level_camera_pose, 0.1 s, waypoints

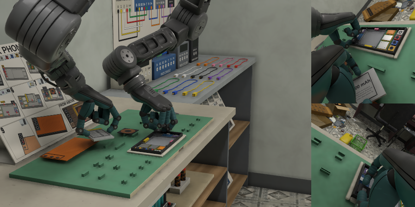R 7 398 1284, 2 100 5, 92 0 -40, 6, tips 18 32 106, 19 61 108, 6 44 64, -10 42 58. L -150 376 1195, -2 100 -3, -83 -3 -56, 33, tips 15 -14 111, 16 -79 112, 6 -45 64, -10 -42 58. Base. Camera 419, 0 24 97, 100 1 0
R502600571502600505592500460006t500500500i500500500m500500500r500500500 L463594549498600497417497444033t500500500i500500500m500500500r500500500 B500500500

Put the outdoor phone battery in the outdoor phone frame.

R502600571502600505592500460000t499502499i501495497 L463594549499600497417497444017t500497500i500503499m500500501r500501500
